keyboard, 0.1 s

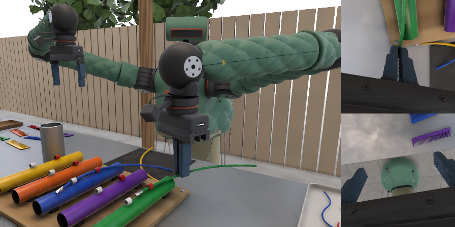R -345 74 885, 0 100 0, -88 0 47, 110. L 23 219 498, 1 100 1, -56 0 83, 4. Camera 1127, 0 20 98, 100 0 0

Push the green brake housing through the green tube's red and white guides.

L> a1 s1 x4
